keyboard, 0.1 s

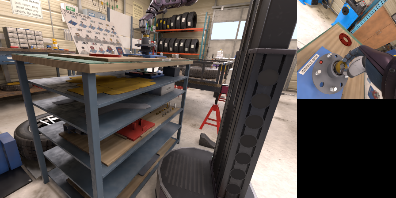R -20 -123 927, -1 100 0, -62 0 -78, 19, tips 12 24 104, 20 55 105, 5 56 105, -8 34 55, -18 33 50. Base. Camera 891, 2 30 95, 100 -5 0

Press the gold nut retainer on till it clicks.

> z31 thumb 1 -3 0 index 0 2 0
